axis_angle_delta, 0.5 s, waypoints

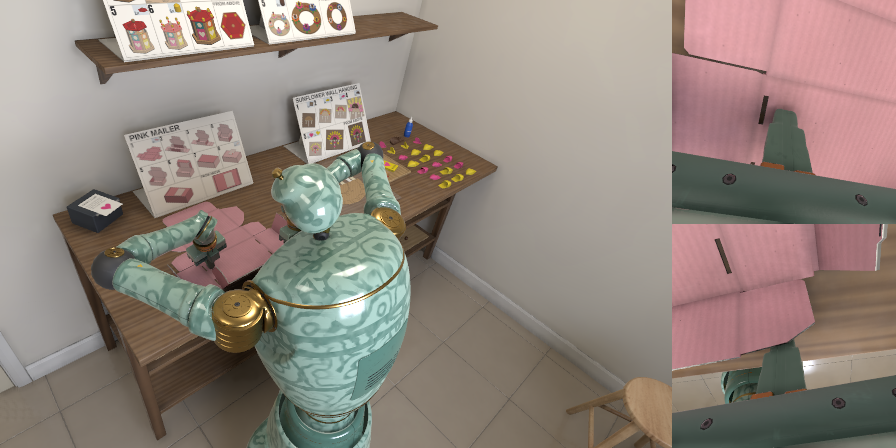R 365 -167 845, -4 0 -100, 2 -100 0, 0. L 513 66 817, 15 -17 -97, 1 -99 17, 0. Base. Camera -344 540 1819, 48 -61 -64, -70 -70 13

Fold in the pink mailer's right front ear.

right position: 3.4 -1.7 0.0; rotation: -0.02 -1.00 -0.09 4.9
left position: -0.1 0.0 -0.6; rotation: 0.11 0.99 -0.05 0.2; gripper: 0.0
base: 0.0 0.0 0.0
